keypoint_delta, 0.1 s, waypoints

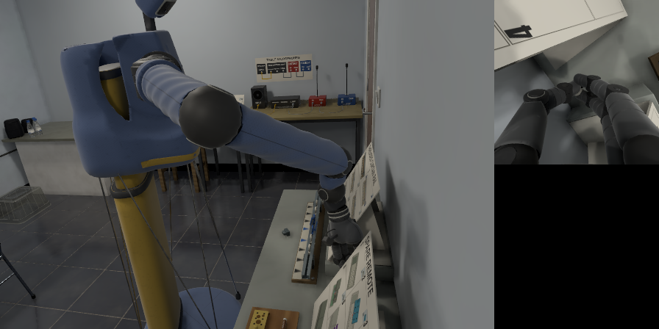R 252 716 866, 23 95 -22, -55 31 77, 0, tips 0 -4 174, 15 4 176, -15 7 177. Base. Camera 798, -4 37 93, 99 10 0

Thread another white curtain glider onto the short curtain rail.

R448479501496509533482505518t500520488i500484492m500481491 B500500500
